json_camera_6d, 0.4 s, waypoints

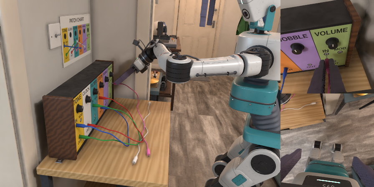R 316 -336 1132, -4 94 35, 47 -29 83, 128. L -109 -59 1169, -74 59 32, 13 -34 93, 10. Camera 499, 4 -94 -35
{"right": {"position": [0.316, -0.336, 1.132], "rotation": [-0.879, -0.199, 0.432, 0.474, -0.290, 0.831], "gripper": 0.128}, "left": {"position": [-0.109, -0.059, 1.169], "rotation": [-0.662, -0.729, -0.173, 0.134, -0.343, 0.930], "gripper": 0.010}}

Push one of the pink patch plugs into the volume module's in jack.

{"right": {"position": [0.316, -0.336, 1.132], "rotation": [-0.879, -0.199, 0.432, 0.474, -0.291, 0.831], "gripper": 0.128}, "left": {"position": [-0.117, -0.047, 1.175], "rotation": [-0.661, -0.730, -0.173, 0.136, -0.344, 0.929], "gripper": 0.000}}
